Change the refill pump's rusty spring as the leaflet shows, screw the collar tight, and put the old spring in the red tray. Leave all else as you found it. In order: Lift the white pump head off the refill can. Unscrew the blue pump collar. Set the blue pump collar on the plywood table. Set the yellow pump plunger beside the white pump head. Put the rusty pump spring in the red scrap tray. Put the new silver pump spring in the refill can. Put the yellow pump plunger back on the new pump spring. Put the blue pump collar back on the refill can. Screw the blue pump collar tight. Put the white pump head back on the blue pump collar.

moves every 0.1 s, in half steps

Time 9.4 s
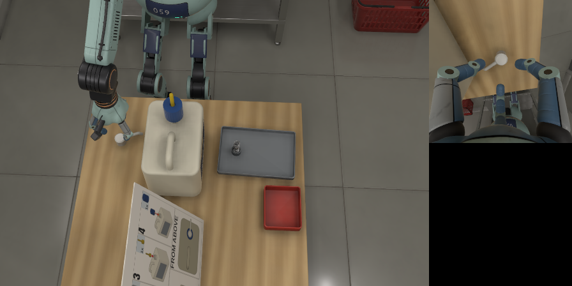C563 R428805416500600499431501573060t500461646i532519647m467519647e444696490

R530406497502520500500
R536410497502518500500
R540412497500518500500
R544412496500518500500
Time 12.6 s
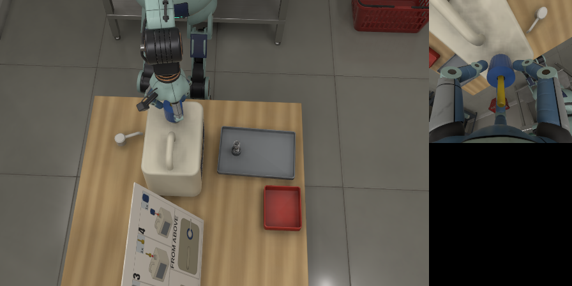C563 R470772413500600500467500594051t500466646i529516646m471517646e461686496

Rt500503501m499500501
Rt500504500
Ri497499499m503498499
Rt500506498i490495497m510494497
Rt500512496i484491494m516491494
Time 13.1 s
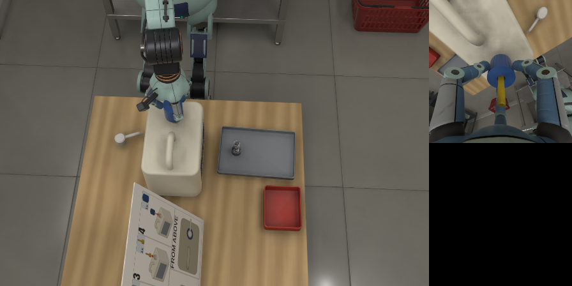C563 R470772413500600500467500594046t500470646i527516646m473516646e461686496

Rt500515494i481489492m519489492
Ri482490493
hold
Ri483490493
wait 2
R500500500500476500500
R500498500500450500500
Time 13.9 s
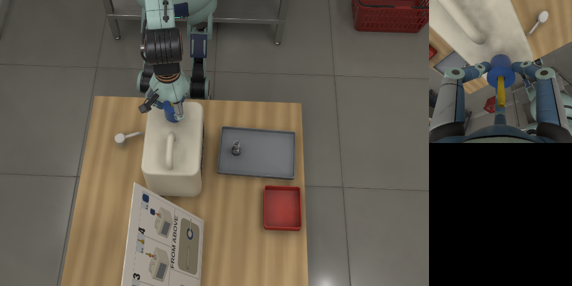C563 R470772413500600500460500592043t500472646i525516645m473514646e461686496

R500498500500426500500
R500498500500408500500t500513495i487484493m521495492
R500498500500398498500i489481493m523498492
R500498500502394498500
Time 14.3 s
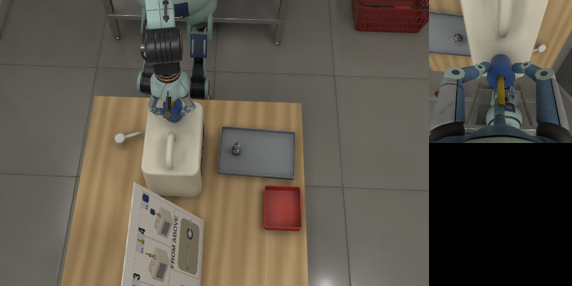C563 R470772413501600500409500541043t500472646i525517646m473512646e461686497

R500498500500396500500
R500498498500398500500m519495493
R499498496500398500500
R499498496500396500500
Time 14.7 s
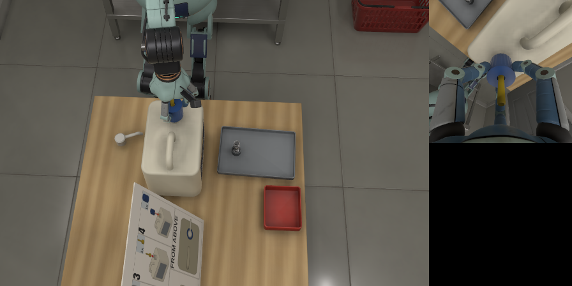C563 R470772413500600500406500465043t500471646i526516646m475513646e461686497

R499498496502396498500
R501498496502396498500
R501498496500398500500
R501500496500398500500t500514495i485485492m518496493
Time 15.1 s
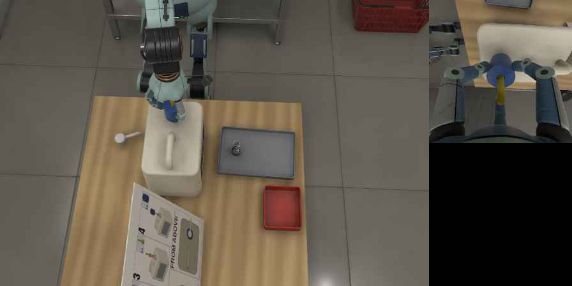C563 R470772413500600500458500409043t500471646i527515646m475513646e461686497

R503500495500398500500
R504498497500398500500
R504498497502396500500
R504500497502398500500
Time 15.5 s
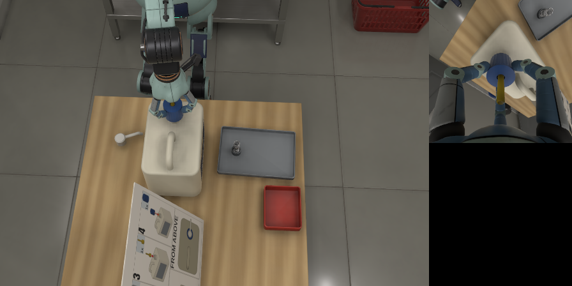C563 R470771413500600500533500406043t500471646i527514646m476513645e461686497

R504498499500398498500
R504498501500396498500
R504498501500396500500
R502498502500398500500
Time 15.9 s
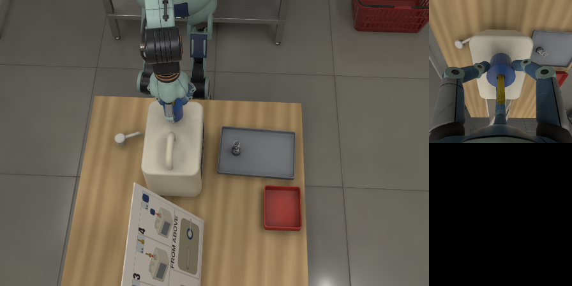C563 R470771412500600500590500456043t500471646i528514646m476514645e461686497

R502498502500398500500
R502500502502398500500
R502500502502396500500
R500498502500398500500i483486492m515495494
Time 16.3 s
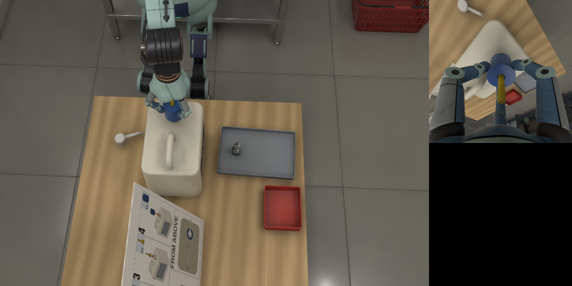C563 R470771412500600500597500522043t500471646i528514646m477514645e461686496

R500498502500398500500
R498498502500398500500
R498498502500398498500
R498498502502402498500t500511497i487489495m511496496
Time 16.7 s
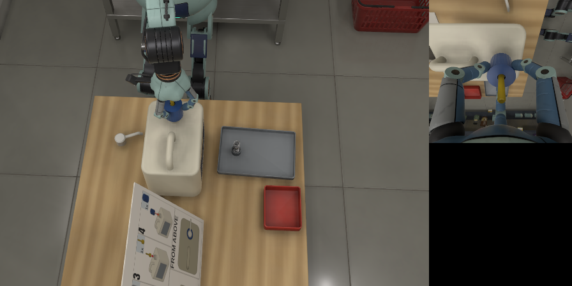C563 R471771413500600500546500589043t500471646i528514646m476514645e461686497

R496498501500422500500t500504499i495496499m504499499
R496500501500444500500t500499500i501500500m499501500
Rt500496500i503501500m498501500
R498500500500502500500i504500500m498502500
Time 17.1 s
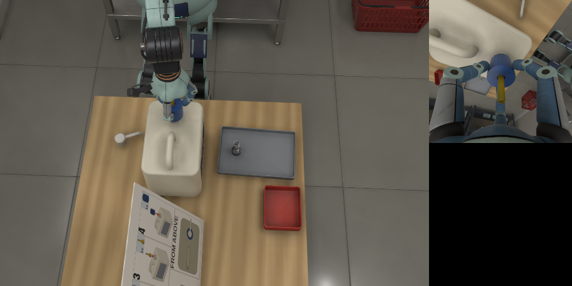C563 R470771413500600500515500599049t500468646i530515646m473515646e461686497

R500500500500528500500
R500500500500550500500t500499500i500500499
R500500500500574500500i499500500
R500500500500592500500
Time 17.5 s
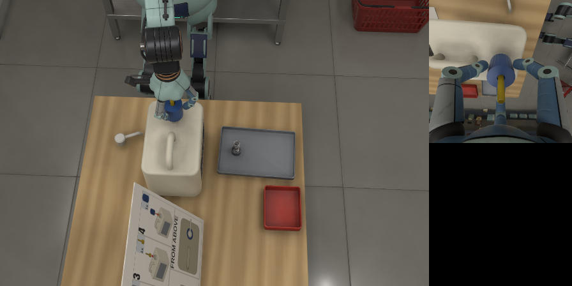C563 R470771413500600500556500583051t500467646i531516646m473516646e461686497

R500500500500600502500t500499500m498501500
R500500500500602502500t500498500i500501500
R500500500500600500500i500502500m497501500
R500500500498602500500
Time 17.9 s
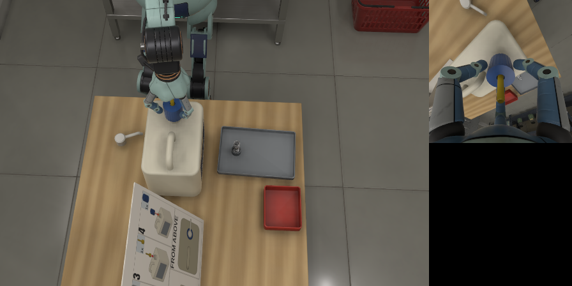C563 R470771413500600500598500521054t500465646i531517646m470517646e461686497

R500500500500602500500
R500500500500602500500
R500500498500602502500
R500500500500600502500
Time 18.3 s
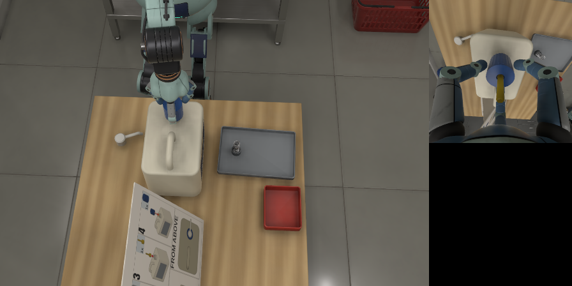C563 R470771413500600500585500447055t500465646i531517646m469517646e461686497

R500502500500600500500
R500500500498602500500
R500500500500602500500
R500500500500602500500
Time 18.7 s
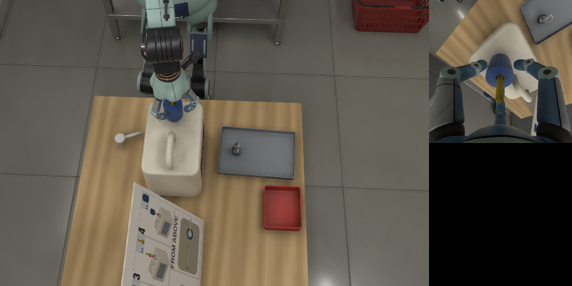C563 R470771413500600500524500403055t500465646i531517646m469517646e461686497

R500500500500602500500
R500500500500602502500
R500500500500602502500
R500500500498600500500
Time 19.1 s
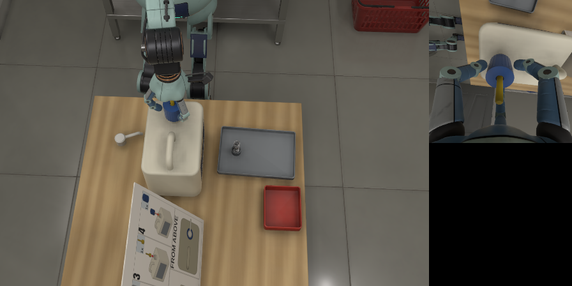C563 R470771413500600501449500414055t500465646i531517646m469517646e462687496

R500500500498602500500
R500500500500600500500
R500500500500602500500
R500500500498602502500
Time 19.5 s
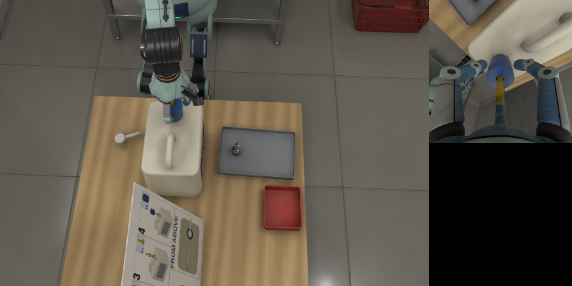C563 R470771413500600500404500473055t500465646i531517646m469517646e461686496

R500500500498602502500
R500500500500602500500
R500500500500602500500
R500500500500602500500
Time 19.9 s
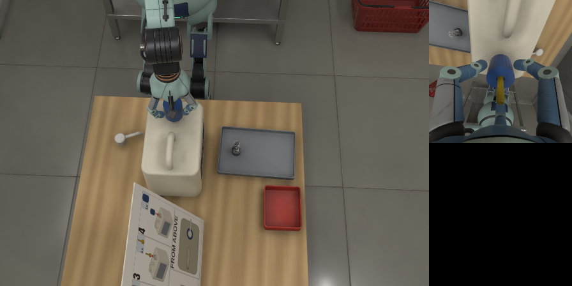C563 R470771413500600500412500548055t500465646i531517646m469517646e461686496

R500500500498602500500
R500500500498596502500t500504500i496498500m504498500
R500500500500578502500
R500500500500554500500t500504500
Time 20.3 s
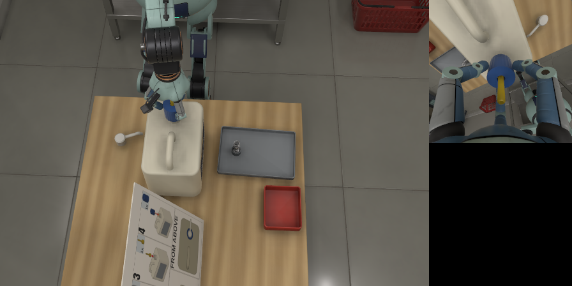C563 R470771413500600500455500589049t500468646i528516646m472516646e461686497

R500500500500528500500t500499500i500500501m500500501
R500500500500510500500t500503499i495497499m505497499
Rt500508498i488493496m512493496
R500500500t500514495i482489492m518489492
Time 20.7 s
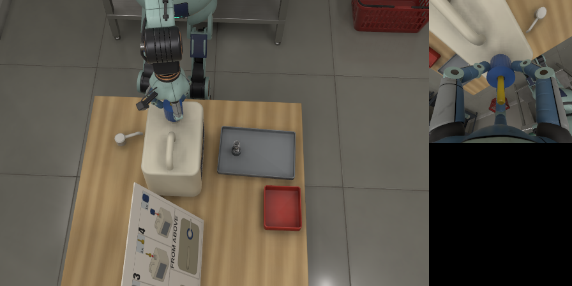C563 R470771413500600500467500594044t500471646i526515646m474515646e461686497

R500500500500494500500t500512496i483491493
R500498500500476500500t500509497i486493494m514492494
R500498500500452500500t500508497i488493495m513493495
R500498500500426500500t500507498i489494496m512495496
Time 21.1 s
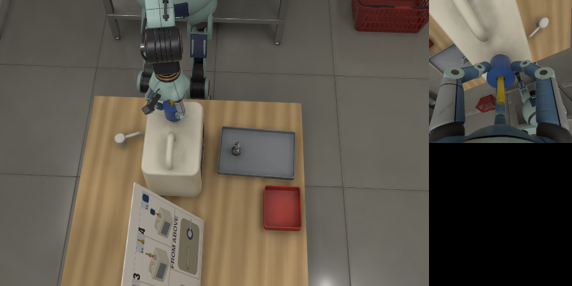C563 R470771413500600500444500583044t500471645i526515646m473515646e461686497

R500498500500408500500i490494496
R500498500502400500500t500506498m511495496
R500498500502398498500i491495496m511496496
R500498500500398498500
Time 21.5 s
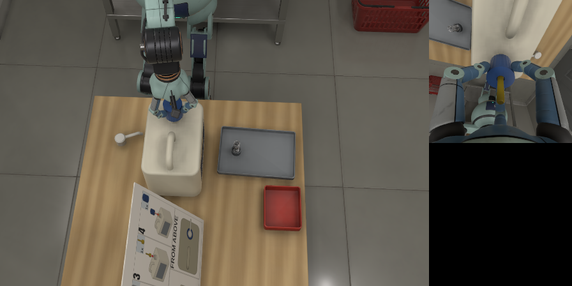C563 R470771413500600500402500522044t500471646i526515646m473515646e461686497

R500498500500396500500i491495497
R500498500500396500500t500506498
R500498498500398500500
R500498498502398500500i492495497
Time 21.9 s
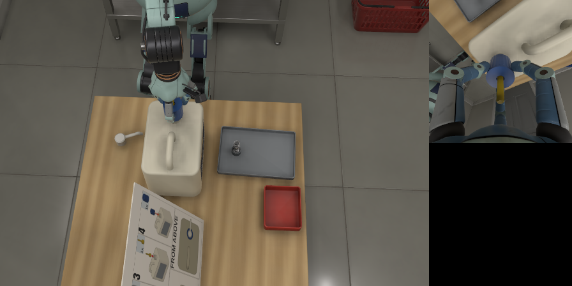C563 R470771413500600500415500447044t500470646i526515646m473515646e461686497

R500498498502398500500
R500498498500398498500
R500498500500396498500m511497497
R500498500500398500500
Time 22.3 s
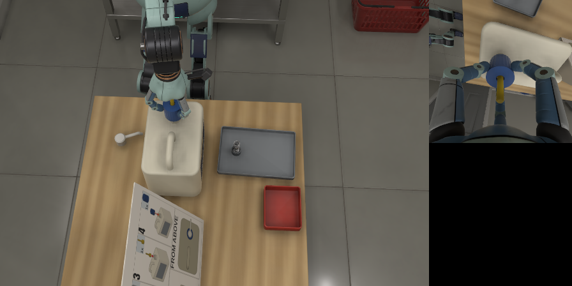C563 R470771413500600500476500403044t500470646i526514646m473515646e461686497

R500498498500398500500
R500498498500396500500
R500498498500396500500
R500498498502398500500
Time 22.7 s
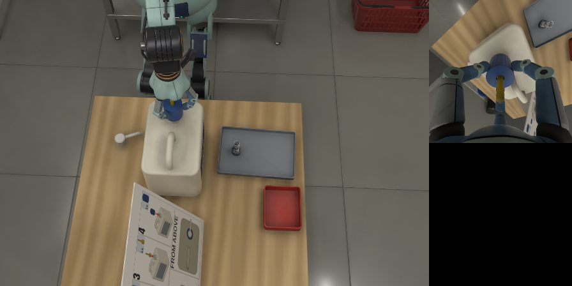C563 R470771413500600500551500414044t500470646i526514646m474515646e461686497

R500498498502398500500
R500498498500398500500
R500498500500396498500
R500498500500398498500i490497497m508497497
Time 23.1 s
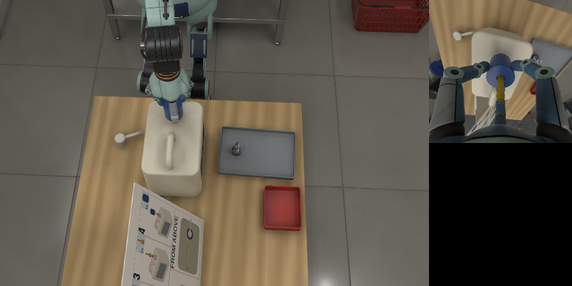C563 R470770413500600500597500474044t500470646i527514646m475515646e461686497

R500498498500398500500
R502498500500396500500
R502498500500396500500
R500498498500398500500
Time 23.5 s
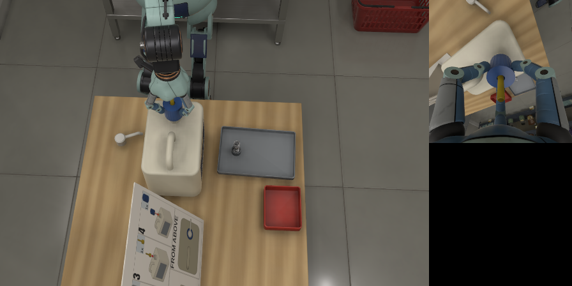C563 R470770413500600499587500549044t500471646i527515646m474515646e461686497

R502498500500398500500
R502498500500398500500
R500498500502400500500t500504499i493497498m507497498
R500498500502420500500t500501499i497499499m502499499
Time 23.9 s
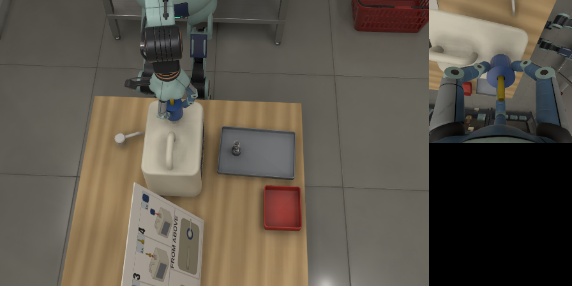C563 R470770413500600500531500595045t500471646i527515646m474515646e461686497

R500500500500448500500t500499500i501501500m499501500
R500500500500476500500t500497500i503501500m498502500
R500500500500500500500t500497500i503501500m498502500
R500500500500526500500
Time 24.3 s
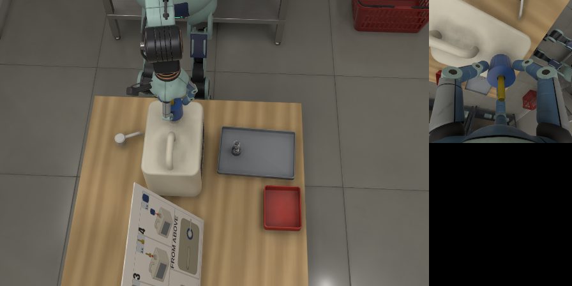C563 R470770413500600500519500598051t500468646i529517646m471517646e461686497

R500500500500550500500t500498500
R500500500500574500500t500498501m499500500
R500500500500592500500t500498501i501501500m499500500
R500500500498600500500m499500500
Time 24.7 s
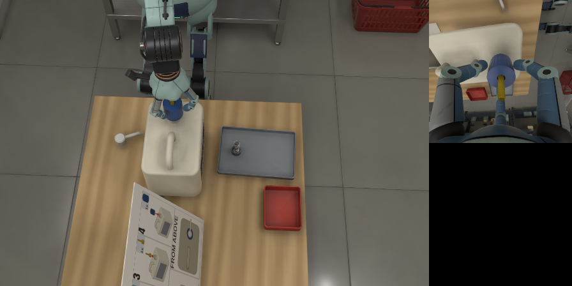C563 R470770413500600500570500571054t500465646i530517646m470517646e461686497

R500500500498602500500
R500500500500602500500m499500500
R500500500500602500500
R500500500500602502500
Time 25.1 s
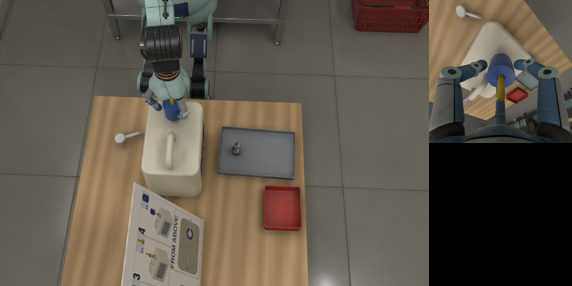C563 R470770413500600499600500502055t500465646i531518646m470517646e461686497

R500500500500602502500
R500500500500602500500
R500500500500600500500
R500500500500602500500t500499500
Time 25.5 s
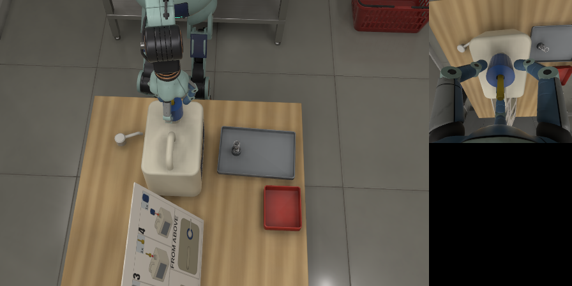C563 R470770413500600500579500439055t500465646i531518646m469517646e461686497

R500500500500602500500
R500500500500602500500
R500500500498602500500
R500500500498600502500
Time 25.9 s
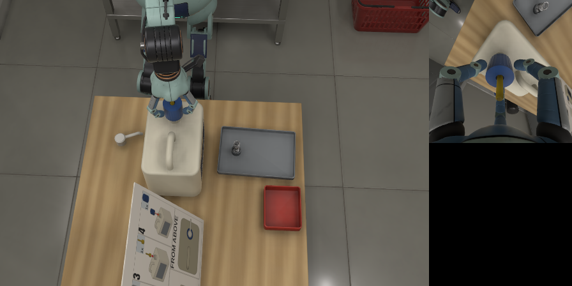C563 R470770413500600500514500401055t500464646i531518646m469517646e461686497

R500500500500600500500
R500500500500602500500
R500500500500602500500
R500500500500602500500
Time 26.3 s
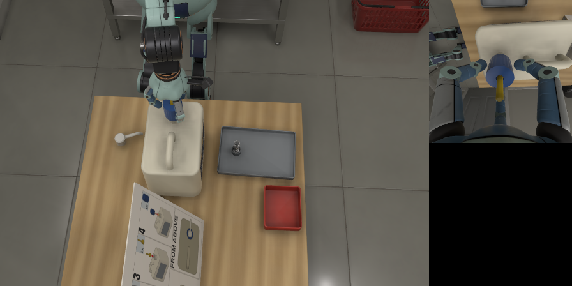C563 R470770413500600500434500425055t500464646i531518646m469517646e461686497

R500500500498602500500
R500500500498602502500
R500500500500600500500
R500500500500602500500
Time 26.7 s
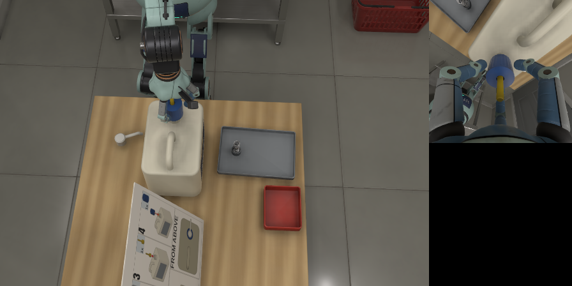C563 R470770413500600500400500493055t500464646i531518646m469517646e461686497

R500500500500602500500
R500500500500600500500
R500500500500600502500
R500500500500602502500
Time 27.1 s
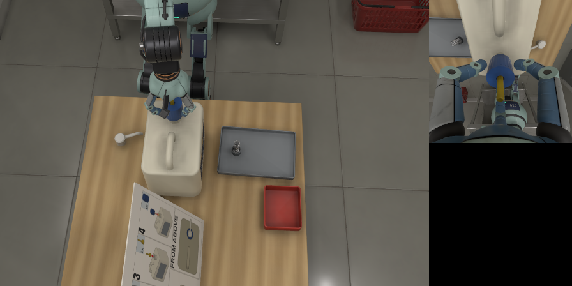C563 R470770413500600501423500564055t500464646i531518646m469517646e461686497

R502500500498598500500t500505500i496498500m504498500
R500500500498578500500
R500500500500556500500t500505500
R500500500500528500500t500501500i500499500m501500500
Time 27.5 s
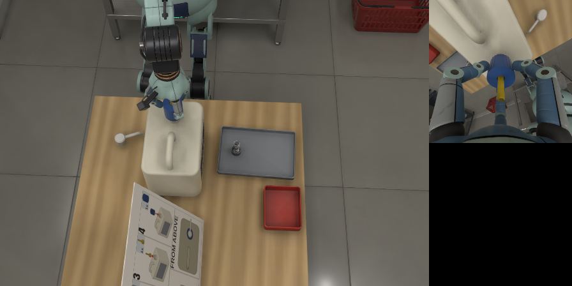C563 R470770413501600500465500594048t500469646i528516646m472516646e461686497

Rt500503499i496498499m504497499
Rt500506498i492495497m508495497
Rt500508497i489494496m511493496
R500500500500496500500t500507498
R500500500500478500500i491495497
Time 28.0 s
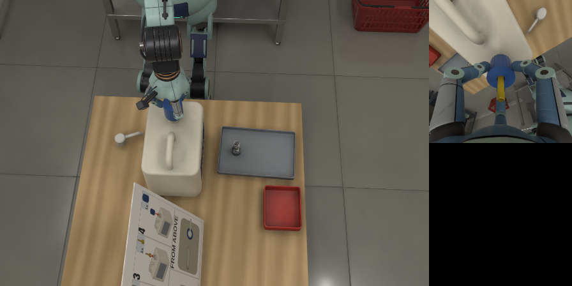C563 R470770413501600500465501594044t500471646i526515646m474516646e461686497

R500498500500454500500
R500498500500426500500
R500498500500406500500m510495497
R500498500500400500500
